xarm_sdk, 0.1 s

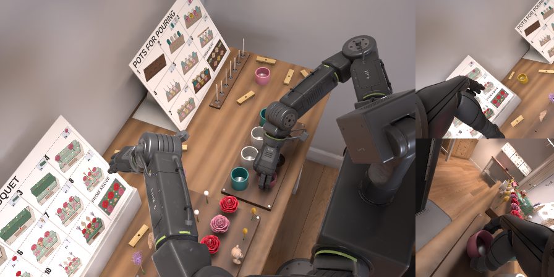R 311 -162 833, 2 0 -100, 0 100 0, 49, tips 13 9 105, 20 69 105, 5 70 105, -9 36 47, -18 35 43. L 541 118 1132, 0 0 -100, -99 17 0, 81, tips 13 10 103, 18 -89 104, 3 -90 105, -11 -90 102, -24 -88 86. Base. Camera 148 532 1993, 27 -53 -81, -91 -41 -4
right.set_servo_cartesian([311.1, -161.8, 833.5, -179.8, 1.1, 179.9])
right.set_gripper_position(512)
right.move_thumb(12.5, 8.6, 104.5)
right.move_index(20.4, 69.4, 105.3)
right.move_middle(5.2, 70.2, 105.3)
right.move_ring(-8.9, 35.8, 47.2)
right.move_little(-18.3, 35.4, 42.8)
left.set_servo_cartesian([541.1, 118.2, 1132.3, 179.9, 0.2, -99.8])
left.set_gripper_position(850)
left.move_thumb(12.7, 10.3, 103.3)
left.move_index(17.7, -89.1, 104.2)
left.move_middle(3.3, -89.6, 105.2)
left.move_ring(-10.5, -90.1, 102.1)
left.move_little(-23.7, -87.9, 85.7)
base.move(0.0, 0.0, 0.0)

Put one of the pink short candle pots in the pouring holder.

right.set_servo_cartesian([310.6, -162.5, 840.9, -179.8, 1.1, 179.9])
right.set_gripper_position(601)
right.move_thumb(12.5, 2.6, 104.5)
right.move_index(20.4, 75.4, 105.3)
right.move_middle(5.2, 76.2, 105.3)
right.move_ring(-8.9, 34.8, 48.1)
right.move_little(-18.3, 34.4, 43.8)
left.set_servo_cartesian([541.3, 118.1, 1132.2, 179.9, 0.2, -99.8])
